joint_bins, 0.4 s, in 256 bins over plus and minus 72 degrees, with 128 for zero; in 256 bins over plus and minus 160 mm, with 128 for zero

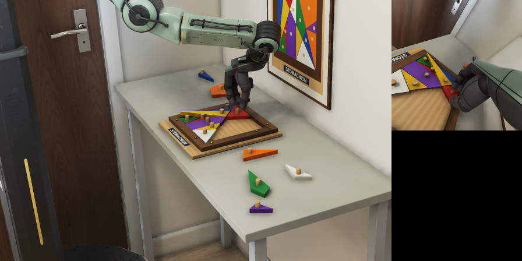R joints 36 28 55 32 -105 -123, 512 -200 70, 0 2 -100, 1 100 2, 23, tips 19 35 148, 31 77 150, 9 77 150, -14 49 78. Torso joints 802. Base. Camera -394 -1739 834, 40 81 -43, 88 -47 -6

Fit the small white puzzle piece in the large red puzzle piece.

150 128 129 135 146 157 50 128 128 128 128 128 128 128 128 128 128 128 128 128 128 128 128
